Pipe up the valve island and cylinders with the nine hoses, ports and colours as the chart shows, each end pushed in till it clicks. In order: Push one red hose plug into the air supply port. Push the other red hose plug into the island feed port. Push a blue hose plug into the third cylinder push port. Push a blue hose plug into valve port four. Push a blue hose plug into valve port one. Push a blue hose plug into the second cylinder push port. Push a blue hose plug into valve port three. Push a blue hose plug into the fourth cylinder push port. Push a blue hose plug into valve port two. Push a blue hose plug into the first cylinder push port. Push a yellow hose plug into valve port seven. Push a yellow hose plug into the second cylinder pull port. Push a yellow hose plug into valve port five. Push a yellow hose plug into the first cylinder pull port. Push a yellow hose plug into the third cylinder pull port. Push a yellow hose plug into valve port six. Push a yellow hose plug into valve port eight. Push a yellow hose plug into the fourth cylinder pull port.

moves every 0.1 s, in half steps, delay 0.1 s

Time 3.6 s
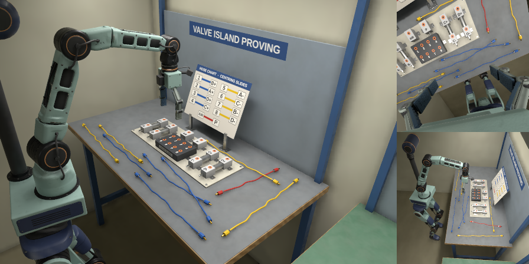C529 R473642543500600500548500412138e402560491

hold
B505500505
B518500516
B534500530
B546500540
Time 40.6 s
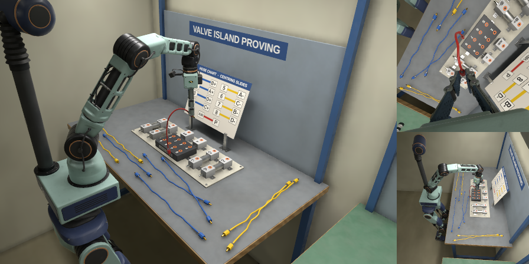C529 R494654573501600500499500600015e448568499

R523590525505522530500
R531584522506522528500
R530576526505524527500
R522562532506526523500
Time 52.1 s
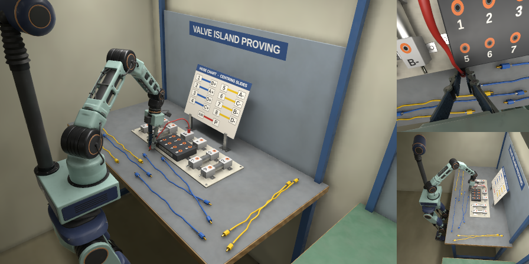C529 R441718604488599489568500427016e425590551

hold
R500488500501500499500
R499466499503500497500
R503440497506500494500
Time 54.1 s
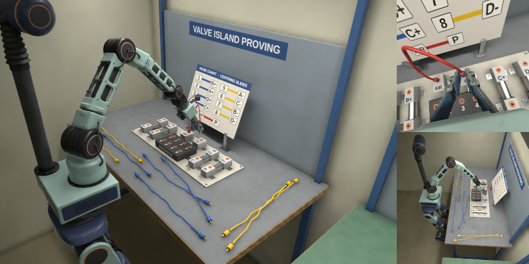C529 R504696609543583535563500422015e428578538

R501526504
R499514501
hold
R497502500
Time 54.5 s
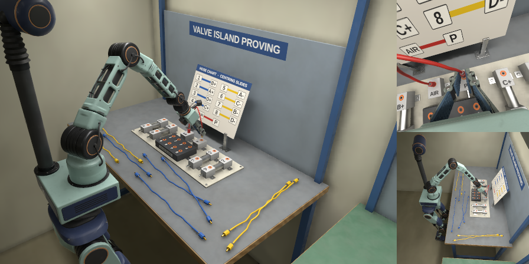C529 R506702610544582536563500423015e430582541

hold
R500502500
hold
hold
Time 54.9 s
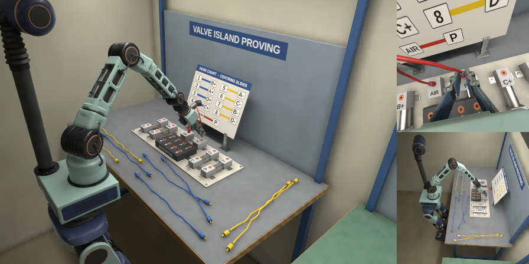C529 R506702610544582536563500422015e430582542

hold
R499510501500500497500
R497518503501500496500
R497516503
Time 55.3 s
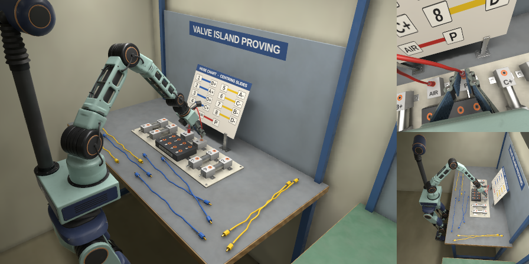C529 R506704610545582536563500423015e430582542

R499510501
R501508499
R501510499
R499516499
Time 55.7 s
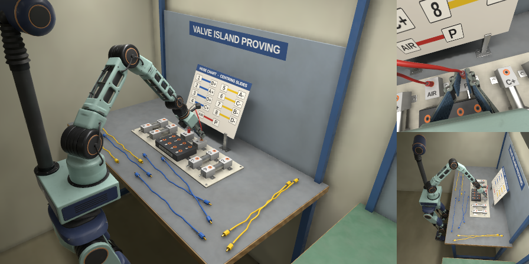C529 R506706611546581537563500422015e429584544

R499518499499500501500
R500516500
hold
hold
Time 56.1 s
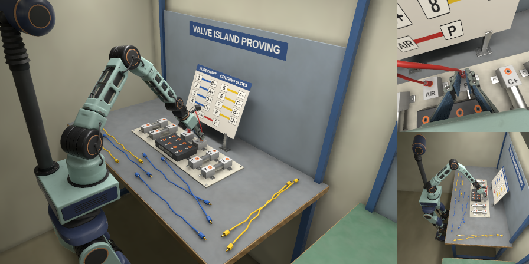C529 R506708611546581537563500423015e430585545

R499514499
R499522499497500503500
R499530499
R499534499496500504500
R499534499
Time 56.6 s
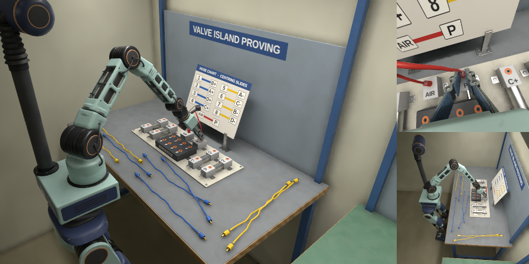C529 R506708611546581537563500423015e430586546

hold
hold
R499512499499500501500
R500502500
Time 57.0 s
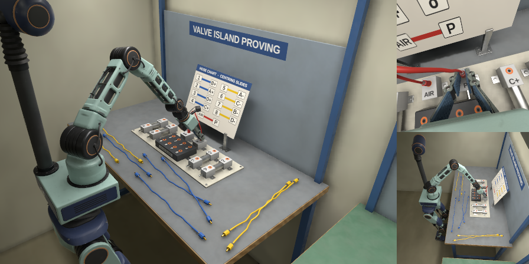C529 R506710611545581537563500423015e431587546

R500498500499500501500
R500496500
hold
hold
R500496500501500499514
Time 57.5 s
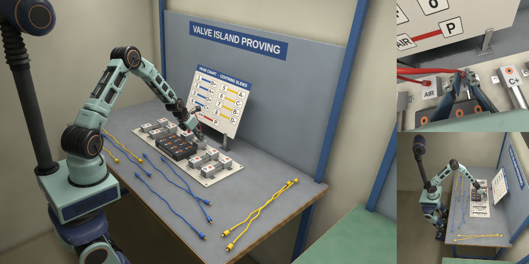C529 R506709611545581537563500423015e431586546

hold
hold
hold
hold
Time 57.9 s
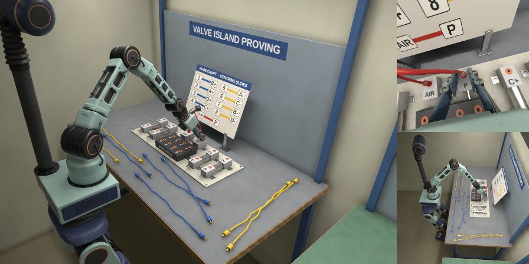C529 R506709611546581537563500423029e430586546

hold
R496492496499500501500
R489478489497498503500
R480462472494492509500
R475450448487486516500
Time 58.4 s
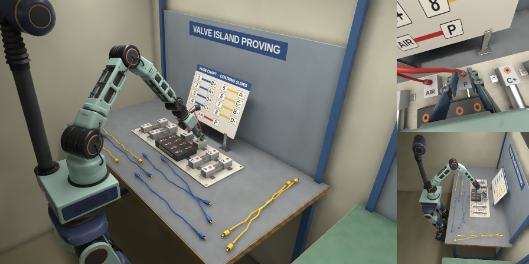C529 R504707610545582537564500423029e430584544

R483450425482480519500
R492462414480478520500
R500478408479476522500
R504486407478476520500
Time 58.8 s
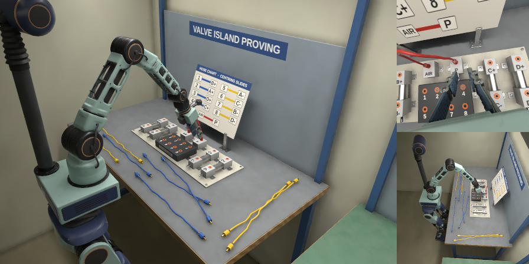C529 R501697595530590532573500432029e438573524

R506490408476476519500
R507492407476476519500
R507494407475476517500
R509496405475476514500
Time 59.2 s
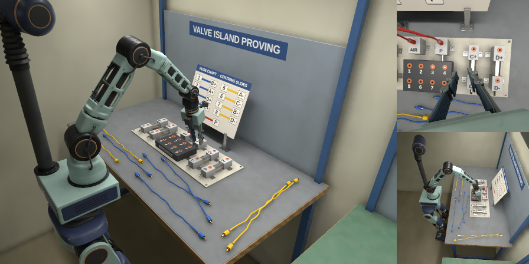C529 R502694574513597519584500446029e446571511

R509496408475478514500
R510498407473478513500
R510498407472478512500
R509500408472478509500
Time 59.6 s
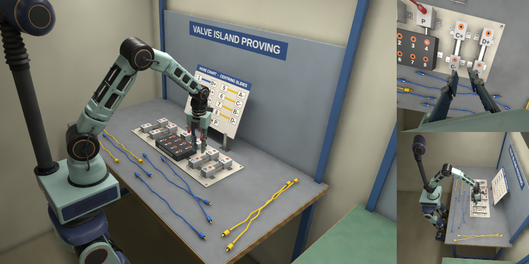C529 R504693554501600501593500462029e449571506

R509500405470476507500
R509500405470476507500
R507502409470478507500
R507504409470478505500
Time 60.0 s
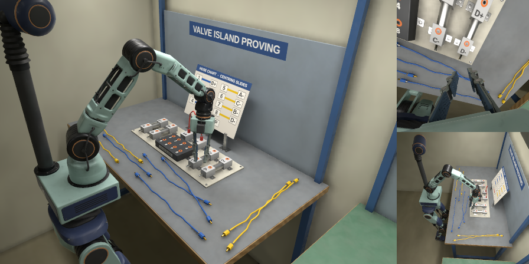C529 R505693533496598480598500479029e451572505

R506506411470478502500
R506506411470478502500
R504508412470476502500
R507512412470476499500
